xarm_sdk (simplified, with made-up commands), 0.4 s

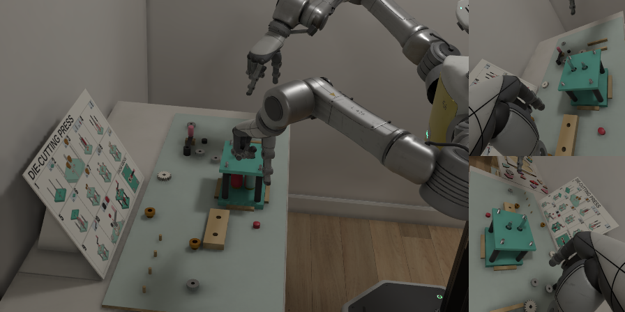R 595 -132 233, 0 0 -100, 64 77 0, 68, tips 9 -7 133, 16 109 135, 7 47 80, -11 44 72. L 592 309 233, -1 1 -100, -65 76 1, 68, tips 9 7 134, 16 -109 135, 7 -47 80, -11 -44 72. Base. Camera 562 1482 958, 6 -86 -51, -99 -10 5
right.set_servo_cartesian([595.1, -131.5, 232.7, 179.8, -0.1, 140.2])
right.set_gripper_position(560)
right.move_thumb(9.3, -6.6, 133.4)
right.move_index(15.8, 108.7, 135.2)
right.move_middle(6.5, 47.1, 80.4)
right.move_ring(-10.9, 43.7, 71.7)
left.set_servo_cartesian([592.3, 309.1, 233.5, 179.4, 0.0, -139.7])
left.set_gripper_position(561)
left.move_thumb(9.2, 6.5, 134.1)
left.move_index(16.0, -108.7, 135.4)
left.move_middle(6.7, -47.4, 79.9)
left.move_ring(-10.8, -43.7, 71.7)
base.move(0.0, 0.0, 0.0)

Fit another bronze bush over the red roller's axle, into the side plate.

right.set_servo_cartesian([595.1, -121.4, 233.9, 180.3, 0.3, 140.2])
right.move_thumb(9.4, -6.6, 133.5)
right.move_index(16.0, 108.1, 135.2)
right.move_middle(6.5, 47.0, 80.8)
left.set_servo_cartesian([592.3, 319.2, 230.3, 179.9, -0.4, -139.7])
left.set_gripper_position(560)
left.move_thumb(9.2, 6.1, 133.9)
left.move_index(16.0, -108.3, 135.4)
left.move_middle(6.7, -47.5, 79.9)
left.move_ring(-10.8, -43.8, 71.7)
base.move(-1.1, 64.2, 0.0)
